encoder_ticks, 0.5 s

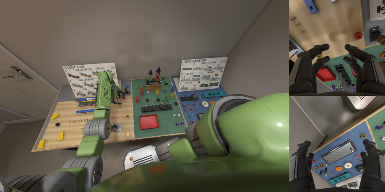R joints 85 -28 83 61 112 158 -21, 112 -566 178, 0 0 -100, 68 73 0, 126, tips 18 -74 147, 18 74 147, -18 74 147, -18 -74 147. L joints -12 12 46 45 138 136 -70, 547 53 103, -11 -14 -98, 83 -56 -1, 37, tips 19 27 147, 18 -27 146, -18 -27 147, -18 26 147. Torso joints 775. Base. Camera 100 -22 789, 52 -16 -84, -29 -96 0
3019,1726,2997,2746,3318,3842,1813,126,18,-74,147,18,74,147,-18,74,147,-18,-74,147,1906,2189,2569,2558,3620,3598,1250,37,19,27,147,18,-27,146,-18,-27,147,-18,26,147,775,0,0,2048

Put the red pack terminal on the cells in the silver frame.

3019,1732,2977,2762,3312,3848,1807,126,18,-74,147,18,74,147,-18,74,147,-18,-74,147,1849,2344,2459,2393,3667,3358,824,37,19,26,147,18,-26,146,-18,-27,147,-18,27,147,778,0,0,2048
